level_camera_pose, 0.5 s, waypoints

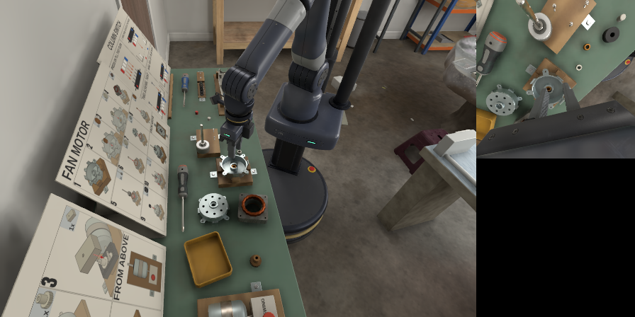R 19 568 541, -2 100 0, 44 0 90, 30. Base. Camera 652, 4 75 67, 100 -5 0
R505642385498600500544500590030 B500500500

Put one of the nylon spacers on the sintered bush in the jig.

R508643397500600501588500548030
